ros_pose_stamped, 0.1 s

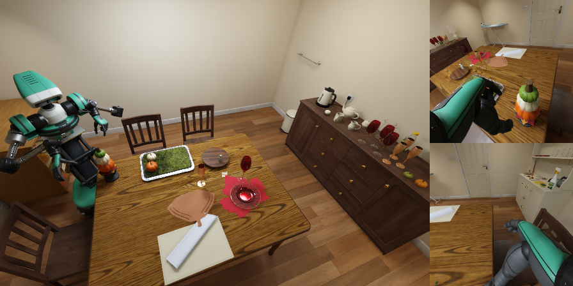R 566 -210 335, 50 30 -82, 51 -86 0, 96, tips 15 -23 117, 21 117 118, 4 117 119, -13 118 115, -28 115 95. L 448 112 393, 12 -40 -91, -97 -24 -3, 40, tips 15 -9 124, 15 -84 125, 6 -43 74, -10 -40 66, -21 -39 59. Base. Camera 1799 -390 1414, -38 63 -68, 83 55 5
right_pose: {position: {x: 0.5656, y: -0.2096, z: 0.3353}, orientation: {x: -0.918, y: -0.254, z: -0.292, w: 0.080}}
right_gripper: {position: 0.0960}
right_thumb: {thumb_x: 0.0147, thumb_y: -0.0234, thumb_z: 0.1171}
right_index: {index_x: 0.0210, index_y: 0.1170, index_z: 0.1175}
right_middle: {middle_x: 0.0037, middle_y: 0.1171, middle_z: 0.1187}
right_ring: {ring_x: -0.0129, ring_y: 0.1175, ring_z: 0.1154}
right_little: {little_x: -0.0282, little_y: 0.1147, little_z: 0.0945}
left_pose: {position: {x: 0.4485, y: 0.1117, z: 0.3929}, orientation: {x: 0.768, y: -0.604, z: 0.175, w: 0.121}}
left_gripper: {position: 0.0399}
left_thumb: {thumb_x: 0.0152, thumb_y: -0.0088, thumb_z: 0.1240}
left_index: {index_x: 0.0153, index_y: -0.0842, index_z: 0.1250}
left_middle: {middle_x: 0.0057, middle_y: -0.0431, middle_z: 0.0741}
left_ring: {ring_x: -0.0098, ring_y: -0.0404, ring_z: 0.0658}
left_little: {little_x: -0.0215, little_y: -0.0391, little_z: 0.0595}
base: {forward: 0.0000, left: 0.0000, turn_left: 0.000}

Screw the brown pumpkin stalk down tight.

right_pose: {position: {x: 0.5657, y: -0.2097, z: 0.3352}, orientation: {x: -0.918, y: -0.254, z: -0.292, w: 0.080}}
right_thumb: {thumb_x: 0.0151, thumb_y: -0.0234, thumb_z: 0.1173}
right_index: {index_x: 0.0209, index_y: 0.1171, index_z: 0.1174}
right_middle: {middle_x: 0.0037, middle_y: 0.1171, middle_z: 0.1186}
right_ring: {ring_x: -0.0129, ring_y: 0.1176, ring_z: 0.1153}
right_little: {little_x: -0.0283, little_y: 0.1149, little_z: 0.0946}
left_pose: {position: {x: 0.4441, y: 0.1150, z: 0.3926}, orientation: {x: 0.790, y: -0.572, z: 0.179, w: 0.125}}
left_thumb: {thumb_x: 0.0151, thumb_y: -0.0088, thumb_z: 0.1240}
left_index: {index_x: 0.0153, index_y: -0.0844, index_z: 0.1250}
left_middle: {middle_x: 0.0057, middle_y: -0.0431, middle_z: 0.0742}
left_ring: {ring_x: -0.0099, ring_y: -0.0407, ring_z: 0.0650}
left_little: {little_x: -0.0212, little_y: -0.0391, little_z: 0.0596}
base: {forward: 0.0000, left: 0.0001, turn_left: 0.000}
